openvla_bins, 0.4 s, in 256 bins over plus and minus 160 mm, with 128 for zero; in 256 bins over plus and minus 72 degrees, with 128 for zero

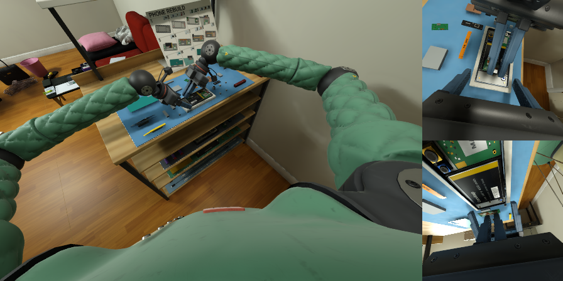R -119 -217 665, -58 73 37, 58 68 -45, 8. L -134 -193 682, 53 6 85, 62 66 -43, 92. Base. Camera 506, 0 -55 -83

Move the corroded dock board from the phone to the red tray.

184 91 151 128 143 151 17 108 126 83 128 128 128 214 128 128 128
